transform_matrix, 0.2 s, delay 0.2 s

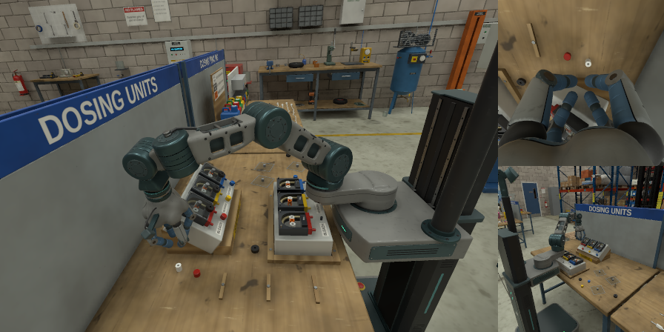R 665 172 136, -2 -15 -99, 66 -74 10, 24, tips 0 -22 157, 22 0 157, 0 22 157, -22 0 158. Base. Camera 447 685 612, 2 -89 -46, -100 1 -5
matrix: 0.748 0.664 -0.024 0.665 0.654 -0.742 -0.151 0.172 -0.118 0.097 -0.988 0.136; gripper: 0.024; thumb: 0.000 -0.022 0.157; index: 0.022 0.000 0.157; middle: 0.000 0.022 0.157; ring: -0.022 0.000 0.158
base: 0.000 0.000 0.000

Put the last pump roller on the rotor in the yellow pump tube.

matrix: 0.764 0.645 -0.015 0.684 0.633 -0.754 -0.178 0.164 -0.126 0.126 -0.984 0.070; gripper: 0.025; middle: 0.000 0.021 0.157
